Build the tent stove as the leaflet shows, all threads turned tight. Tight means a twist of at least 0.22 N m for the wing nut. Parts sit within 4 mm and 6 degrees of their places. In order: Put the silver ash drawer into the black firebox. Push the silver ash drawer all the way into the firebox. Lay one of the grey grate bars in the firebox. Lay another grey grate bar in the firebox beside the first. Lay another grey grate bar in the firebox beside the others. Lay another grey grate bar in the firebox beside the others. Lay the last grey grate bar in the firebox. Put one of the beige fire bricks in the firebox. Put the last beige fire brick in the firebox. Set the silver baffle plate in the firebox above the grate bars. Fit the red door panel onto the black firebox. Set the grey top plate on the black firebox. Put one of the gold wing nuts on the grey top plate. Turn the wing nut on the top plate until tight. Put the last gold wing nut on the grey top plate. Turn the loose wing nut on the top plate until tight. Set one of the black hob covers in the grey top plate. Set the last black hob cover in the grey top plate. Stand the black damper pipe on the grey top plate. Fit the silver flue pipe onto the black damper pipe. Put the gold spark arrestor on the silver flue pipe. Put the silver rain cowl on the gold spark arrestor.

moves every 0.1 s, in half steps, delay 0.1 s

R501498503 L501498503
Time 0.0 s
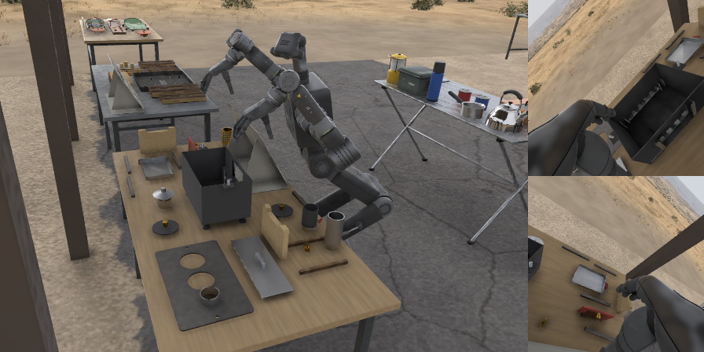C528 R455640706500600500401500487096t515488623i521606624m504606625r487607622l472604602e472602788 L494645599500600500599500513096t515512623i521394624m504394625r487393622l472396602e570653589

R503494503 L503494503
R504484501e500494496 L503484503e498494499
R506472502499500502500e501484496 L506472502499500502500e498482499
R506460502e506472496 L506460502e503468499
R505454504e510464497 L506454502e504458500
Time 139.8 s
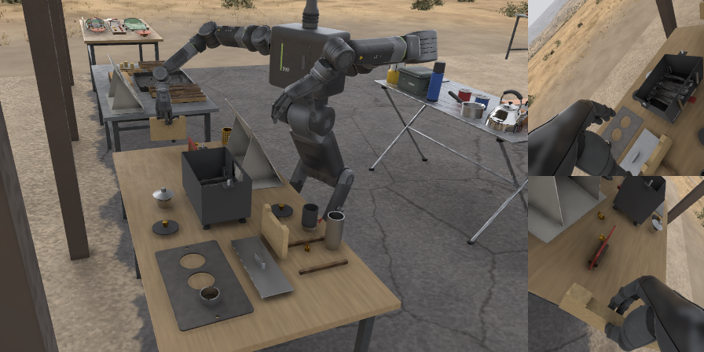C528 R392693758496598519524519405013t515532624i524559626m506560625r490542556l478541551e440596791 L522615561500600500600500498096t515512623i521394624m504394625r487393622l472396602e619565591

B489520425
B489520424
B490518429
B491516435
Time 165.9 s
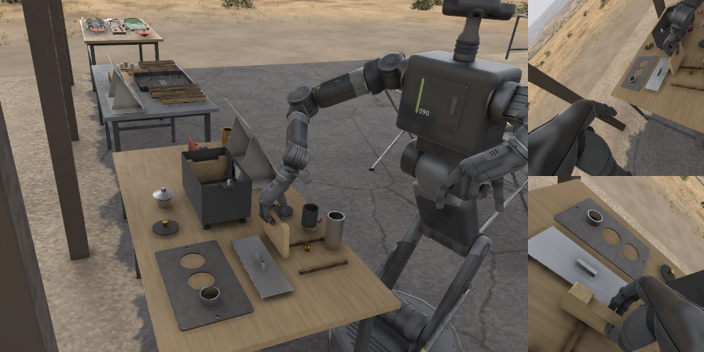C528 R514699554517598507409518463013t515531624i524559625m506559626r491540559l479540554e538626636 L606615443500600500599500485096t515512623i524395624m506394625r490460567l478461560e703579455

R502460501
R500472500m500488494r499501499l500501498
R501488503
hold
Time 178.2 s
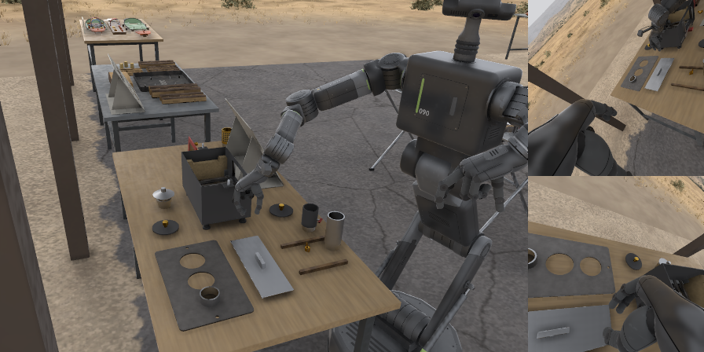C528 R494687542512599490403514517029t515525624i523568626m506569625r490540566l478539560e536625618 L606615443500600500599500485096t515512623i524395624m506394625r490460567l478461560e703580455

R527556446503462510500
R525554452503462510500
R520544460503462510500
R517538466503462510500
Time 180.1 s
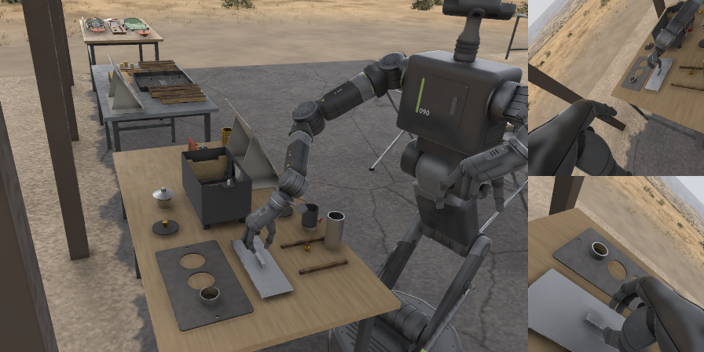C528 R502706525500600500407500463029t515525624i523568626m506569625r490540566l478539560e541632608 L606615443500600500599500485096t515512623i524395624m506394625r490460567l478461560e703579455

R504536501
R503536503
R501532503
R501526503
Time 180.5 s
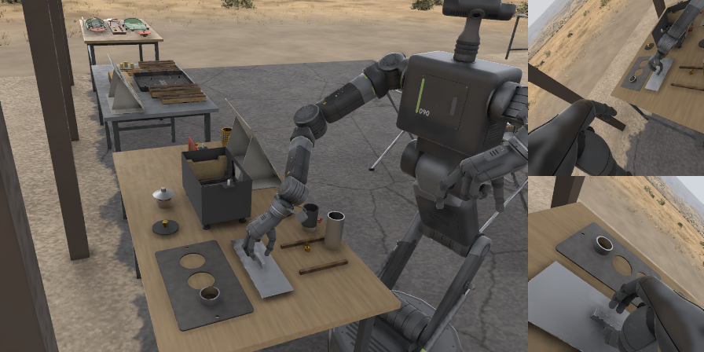C528 R503714525500600500407500463029t515525624i523568626m506569625r490540566l478539560e543634606 L606615443500600500599500485096t515512623i524395624m506394625r490460567l478461560e703580455

R501520503
R500512504
hold
hold
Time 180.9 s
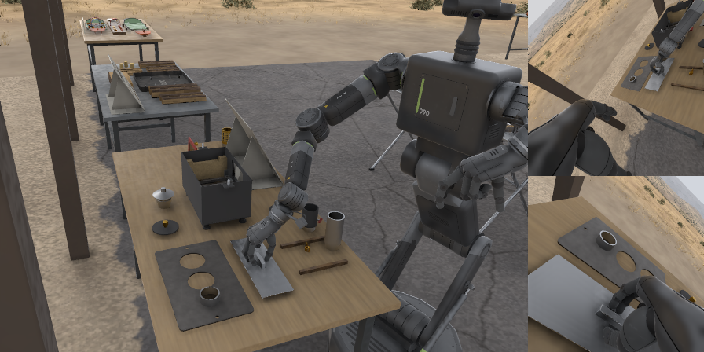C528 R503718525500600500407500463029t515525624i523568626m506569625r490540566l478539560e544636605 L606615443500600500599500485096t515512623i524395624m506394625r490460567l478461560e703580455

hold
Rt500505500i500494500m500496500
hold
Ri500494499m500496500
Rt500504500i500494499m500496500
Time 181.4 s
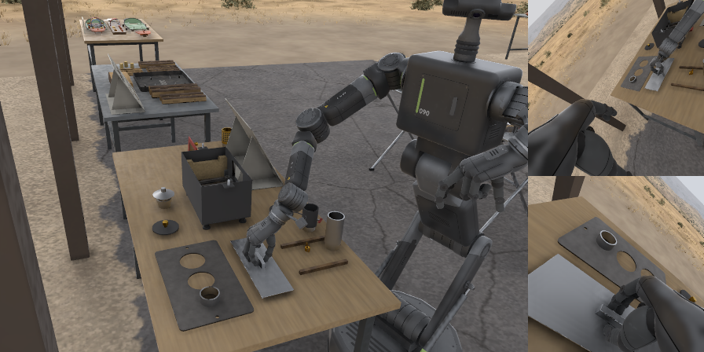C528 R503718525500600500407500463020t515529624i523563626m506565625r490540566l478539560e544636605 L606615443500600500599500485096t515512623i524395624m506394625r490460567l478461560e703580455

Ri500495500m500496500
Rt500503500m500496500
Rt500504500i500502500m500496500
Ri500502500m500496500
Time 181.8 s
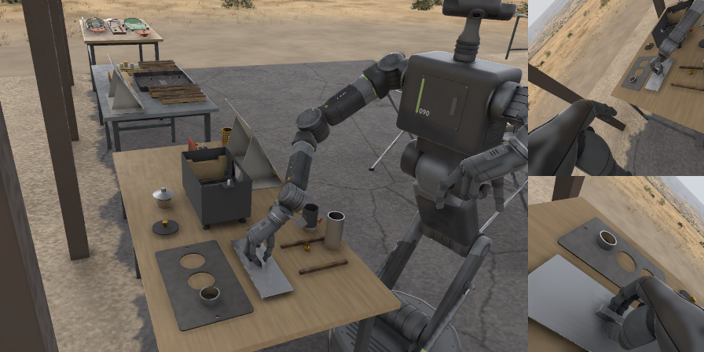C528 R503718525500600500407500463012t515533624i524559626m506560625r490540566l478539560e544636605 L606615443500600500599500485096t515512623i524395624m506394625r490460567l478461560e703580455

Rt500504500m500496500
Rt500504499i500496499m500498499
Rt501512496i499492498m500494497r500500498l501501498
Rt502520492i498489496m499491495r500500497
Rt502521492m499490495r500500497l501500497
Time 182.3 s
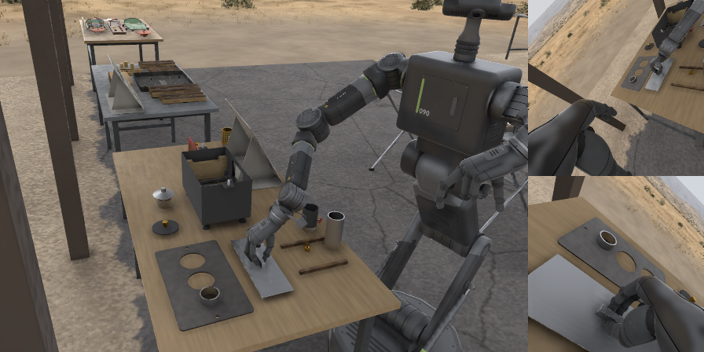C528 R503718525500600500407500463008t516535624i524559625m506559625r490540565l478539559e544636605 L606615443500600500599500485096t515512623i524395624m506394625r490460567l478461560e703580455

R500494500t502521492i498489497m499489495r500500497l501500497
R499490502r500500497
R499486502i499489496r500500497l500500498
R501474503r500500497l500500498
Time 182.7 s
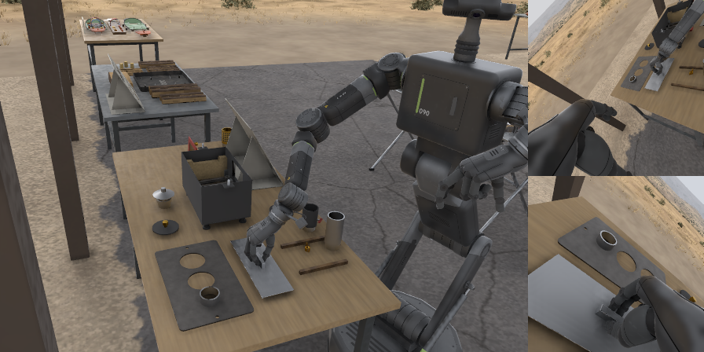C528 R503718525500600500407500463007t515536624i523558626m505558625r490540561l479540556e544636605 L606615443500600500599500485096t515512623i524395624m506394625r490460567l478461560e703580455

R500460500
R500450500t502521491r500501497l500501498
R500450500
R502454501
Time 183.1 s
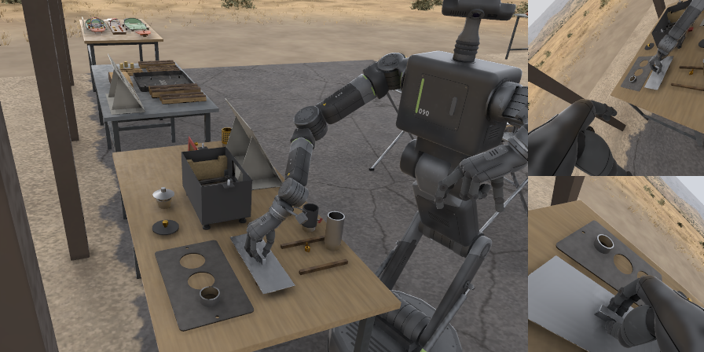C528 R503713525500600500407500463007t515536624i524557625m505558625r490540558l479540553e543634607 L606615443500600500599500485096t515512623i524395624m506394625r490460567l478461560e703580455

R499468502i497490496r499501499l500501498
hold
hold
R499466502r500502499e489482502
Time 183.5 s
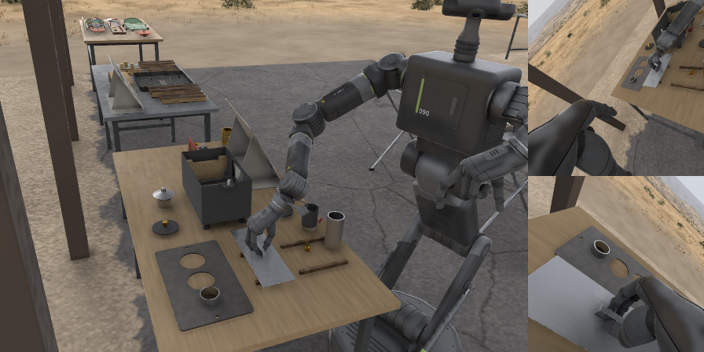C528 R503708525500600500407500463007t515536624i523558625m505558625r490541556l478541551e541633608 L606615443500600500599500485096t515512623i524395624m506394625r490460567l478461560e703580455

R502434501e481470510
R499398502e473456520
R501386503e474454518
R499376502e473448515
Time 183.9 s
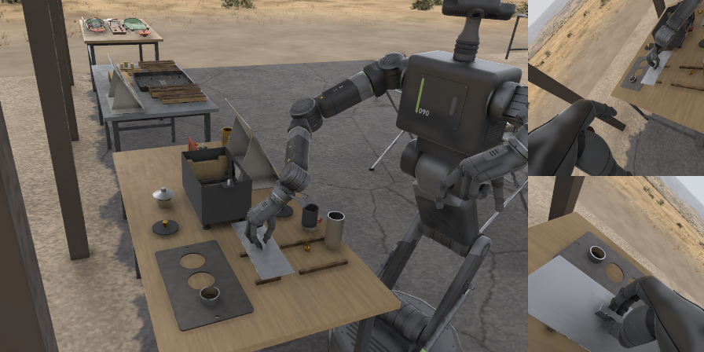C528 R503699525500600500407500463007t515536624i523558625m505558625r490543556l478542551e538628610 L606615442500600500599500485096t515512623i524395624m506394625r490460567l478461560e703579455

R501374503e476448512
R501374503e479450511
R501376503e481448505
R499376502e482446502
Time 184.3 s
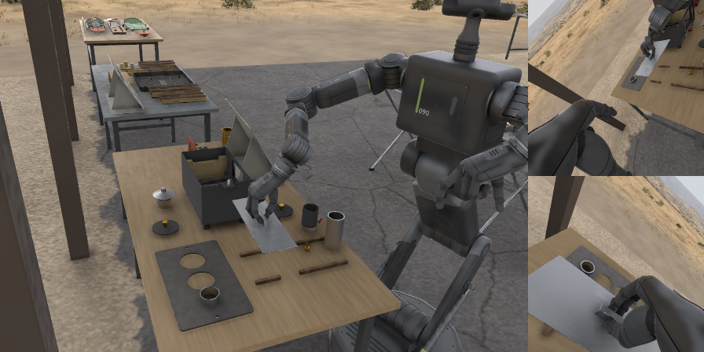C528 R503676525500600500407500463007t515536624i523558625m505558625r490543556l478542551e534619614 L606615443500600500599500485096t515512623i524395624m506394625r490460567l478461560e703579455

R499380502e486448499
R499390502e489454496
R501410503e491462495
R501444503e495476496
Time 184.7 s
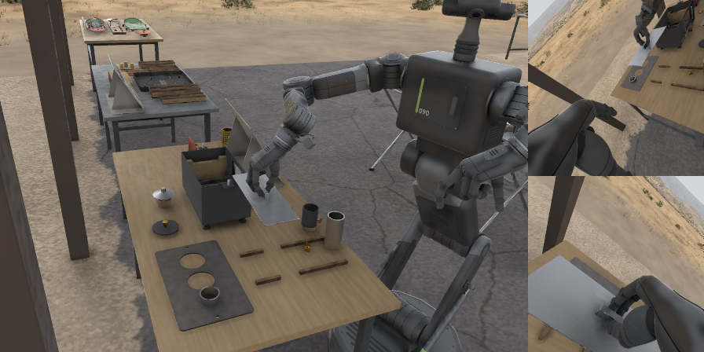C528 R503654525500600499407500463007t515536624i523558625m505558625r490543556l478542551e531609614 L606615443500600500599500485096t515512623i524395624m506394625r490460567l478461560e703579455

Re498488495
hold
hold
hold
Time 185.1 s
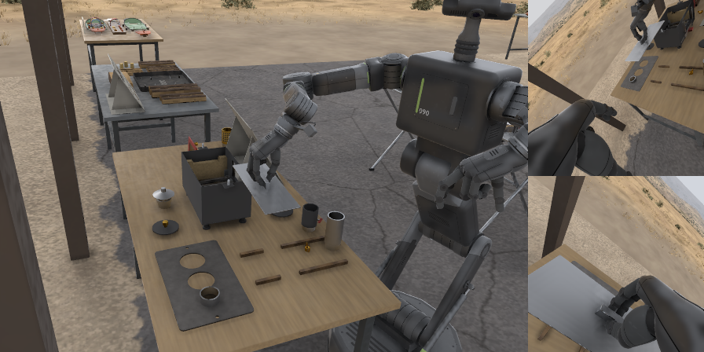C528 R503648525500600500407500463007t515536624i523558625m505558625r490543556l478542551e530606614 L606615443500600500599500485096t515512623i524395624m506394625r490460567l478461560e703579455

B499498500
B498494502
B495487504
R499492508500500500500t501520492 B492480506
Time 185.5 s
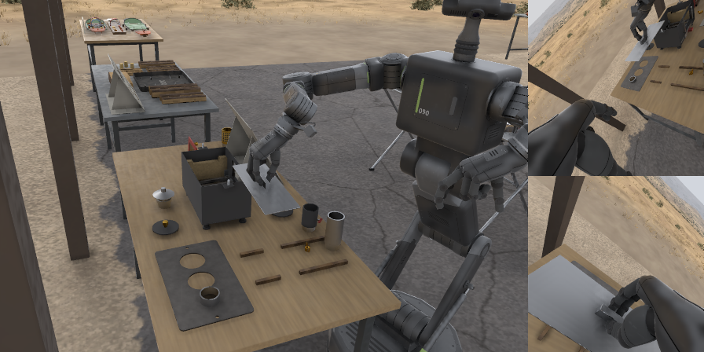C528 R503648525500600500407500463007t515536624i523558625m505558625r490543556l478542551e530606615 L606615443500600500599500485096t515512623i524395624m506394625r490460567l478461560e703579456

B489472507
R500492511 B487466509
B485459511
B483453512
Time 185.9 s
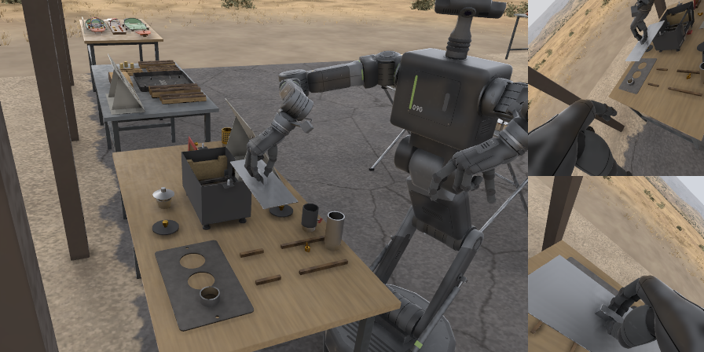C528 R500648534500600500408500461007t515536624i523558625m505558625r490543556l478542551e526606624 L605615453500600500599500487096t515512623i524395624m506394625r490460567l478461560e702579468

B481448514
B479444515
B477440517
B476436517
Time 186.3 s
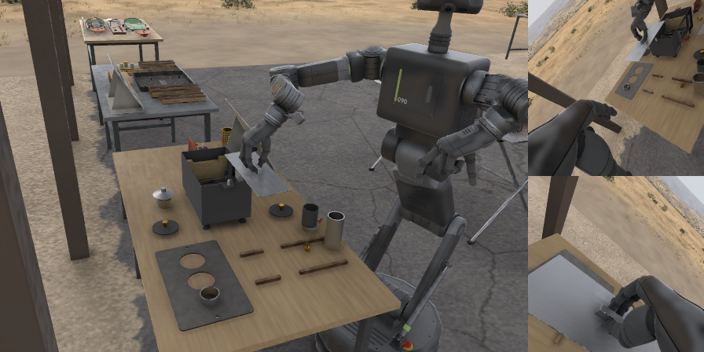C528 R496648549500600500410500457007t515536624i523558625m505558625r490543556l478542551e518606640 L604615473500600500600500491096t515512623i524395624m506394625r490460567l478461560e700579492

B475433518
B475430518
B474430519
B474429519
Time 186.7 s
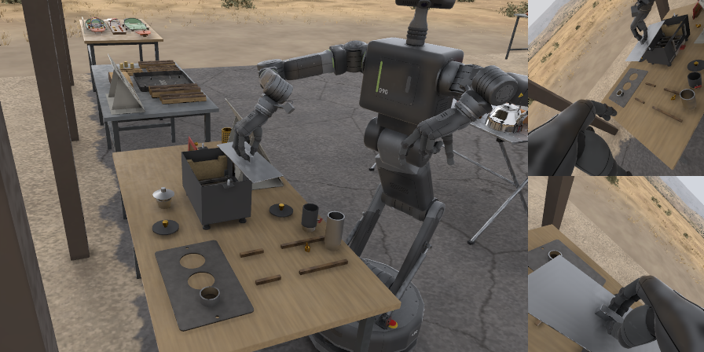C528 R489648570500600500412500453007t515536624i523558625m505558625r490543556l478542551e506606661 L601615499500600500600500496096t515512623i524395624m506394625r490460567l478461560e696579522

B474429520
B474429519
B475432518
B475434517
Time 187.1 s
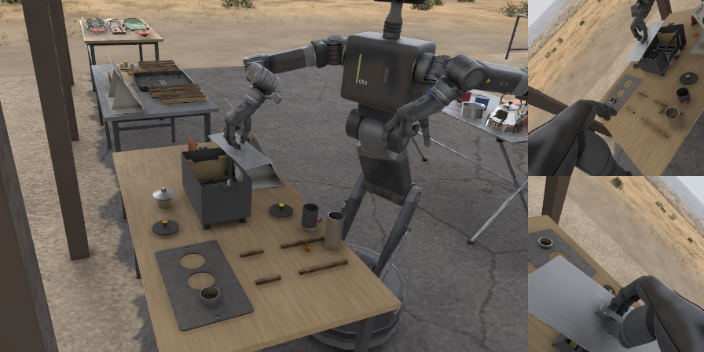C528 R481648591500600500415500448007t515536624i523558625m505558625r490543556l478542551e493606683 L596615527500600500600500502096t515512623i524395624m506394625r490460567l478461560e690579555

B476435518
B478440517
B479444516
B481449514
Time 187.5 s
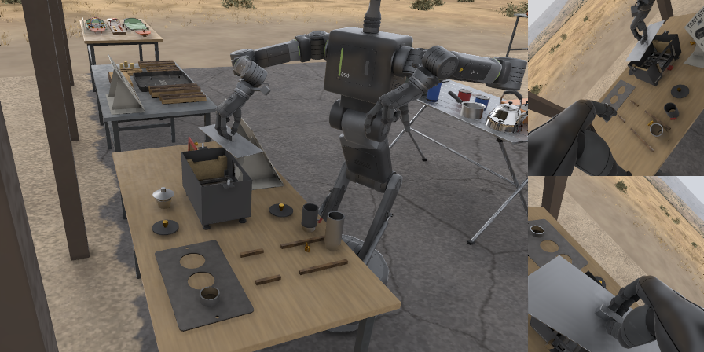C528 R472648610500600500417500444007t515536624i523558625m505558625r490543556l478542551e480606702 L590615551500600500600500507096t515512623i524395624m506394625r490460567l478461560e682579584

B483454512
B485461510
B487467509
B490473507
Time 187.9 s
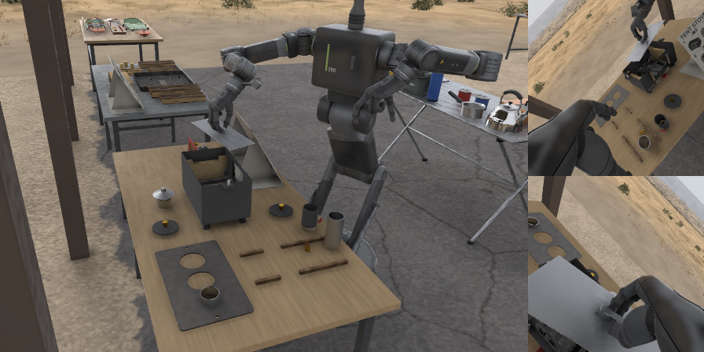C528 R464648623500600500419500441007t515536624i523558625m505558625r490543556l478542551e469606716 L585615570500600500599500510096t515512623i524395624m506394625r490460567l478461560e676579606

Rt500520492i498489495 B493480505
B495487503
hold
hold
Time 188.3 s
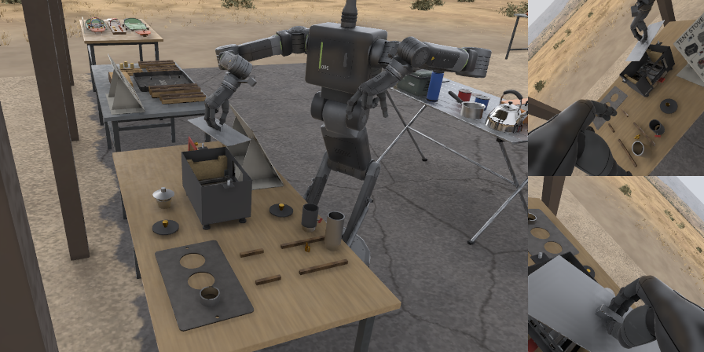C528 R461648630500600500420500440007t515536624i523558625m505558625r490543556l478542551e464606722 L582615578500600500599500512096t515512623i524395624m506394625r490460567l478461560e673579615

hold
hold
hold
hold
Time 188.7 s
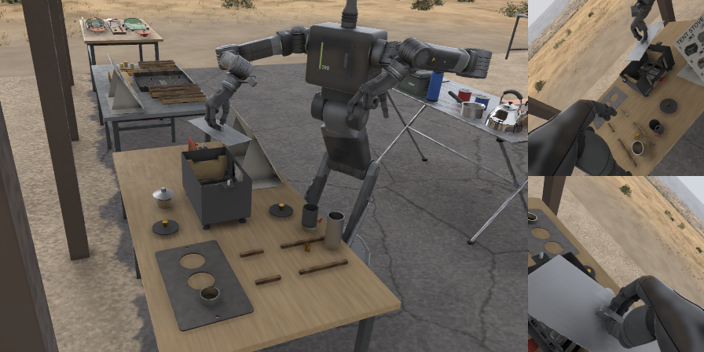C528 R462648629500600500420500439007t515536624i523558625m505558625r490543556l478542551e464606722 L583615577500600500599500512096t515512623i524395624m506394625r490460567l478461560e673579616

hold
hold
hold
hold
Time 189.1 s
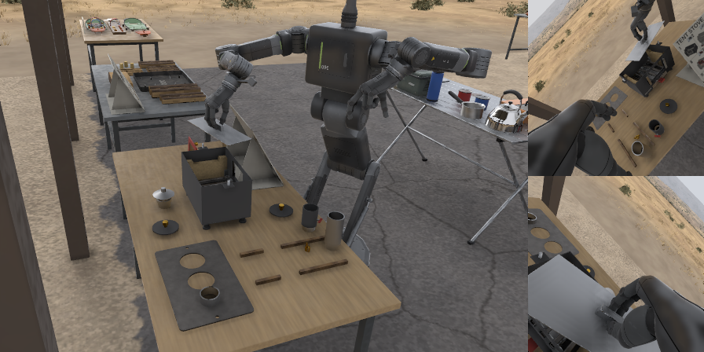C528 R461648629500600500420500439007t515536624i523558625m505558625r490543556l478542551e464606723 L582615578500600500599500512096t515512623i524395624m506394625r490460567l478461560e673579616

R498518482495510507500
R496544462493520512500
R494570444490528515500
R492570439488530519500
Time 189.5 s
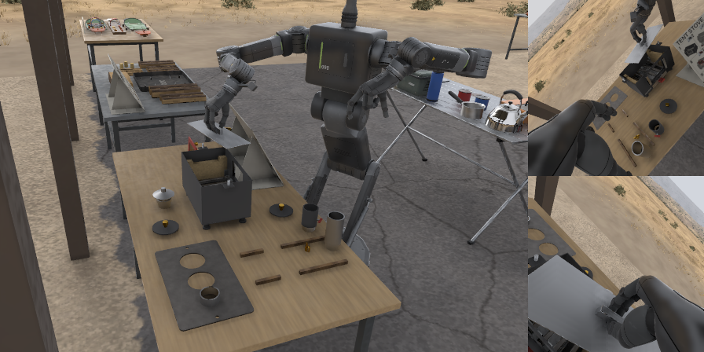C528 R461653626496600498417496444007t514536624i523558625m505558625r490543556l478542551e466609719 L583615578500600500599500512096t515512623i524395624m506394625r490460567l478461560e673579616

R492570443488528519500
R495558451489524517500
R496534471494516510500i499490496m500489494
R500510489
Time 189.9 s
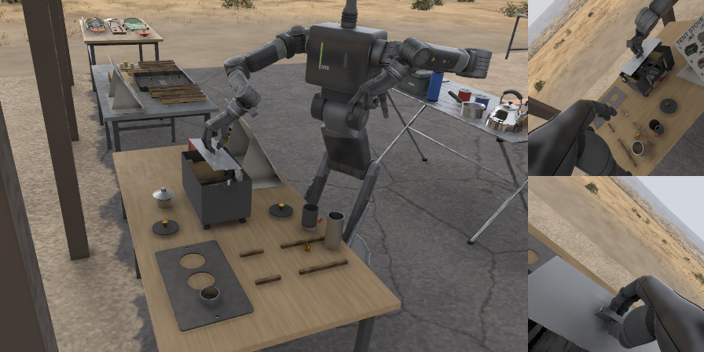C528 R459667614485599493410483461007t514536624i523558625m505558625r490543556l478542551e476616706 L583615577500600500599500512096t515512623i524395624m506394625r490460567l478461560e673579616

hold
R500492504497500501500
hold
hold
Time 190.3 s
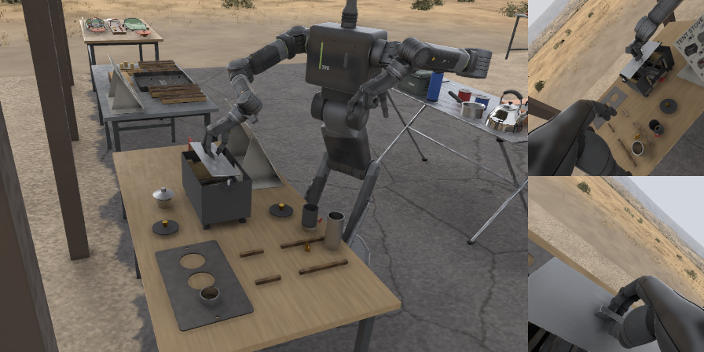C528 R459669612482598492409481464007t514536624i523557625m506558625r490543556l478542551e478618704 L583615577500600500599500512096t515512623i524395624m506394625r490460567l478461560e673579616

hold
hold
hold
hold
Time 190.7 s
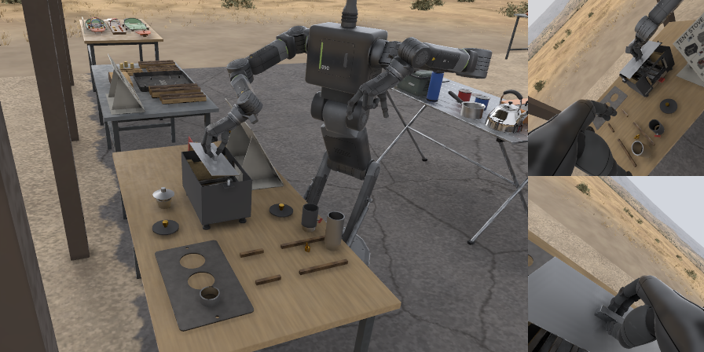C528 R459669612482598492409480464007t514536624i523557625m506558625r490543556l478542551e478618704 L583615577500600500599500512096t515512623i524395624m506394625r490460567l478461560e673579616

hold
R500502504e501498496
R502514505497502501500e503504497
R502524505e506508496
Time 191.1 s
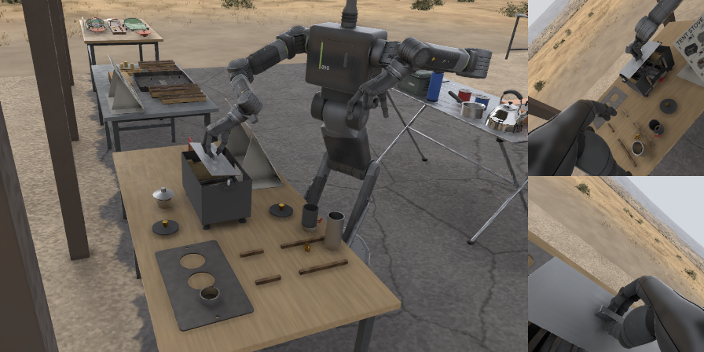C528 R459669612482598492409480464007t514536624i523557625m506558625r490543556l478542551e478618704 L583615577500600500599500512096t515512623i524395624m506394625r490460567l478461560e673579616

R503526503
R501528503t502520492i498490497
R503532503
R502530505
